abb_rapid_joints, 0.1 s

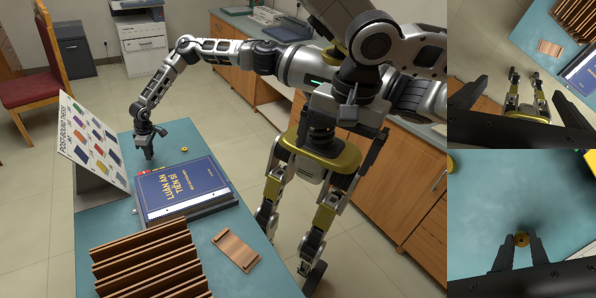R joints 80 79 -118 77 -83 53 -128, 350 -550 33, 0 0 -100, 83 55 0, 25. L joints 129 35 -99 101 -56 98 -115, 383 127 433, 0 0 -100, 0 -100 0, 110. Torso joints 479. Base. Camera 802 208 755, -60 -48 -64, -63 77 1
T_ROB_R: MoveAbsJ [80.4,79.4,-118.0,77.0,-82.6,53.3,-127.9], vmax, fine, tool0;
T_ROB_R: g_MoveTo 24.5;
T_ROB_L: MoveAbsJ [128.9,35.4,-98.7,100.7,-56.4,98.2,-114.6], vmax, fine, tool0;
T_ROB_L: g_MoveTo 110.0;
Set_torso [479.1];
Set_base [0.0,0.0,0.0];

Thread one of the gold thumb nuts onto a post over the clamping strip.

T_ROB_R: MoveAbsJ [84.9,79.7,-115.1,81.0,-85.3,60.9,-130.4], vmax, fine, tool0;
T_ROB_R: g_MoveTo 14.7;
T_ROB_L: MoveAbsJ [128.8,35.4,-98.7,100.6,-56.4,98.2,-114.7], vmax, fine, tool0;
Set_base [0.1,0.0,0.0];
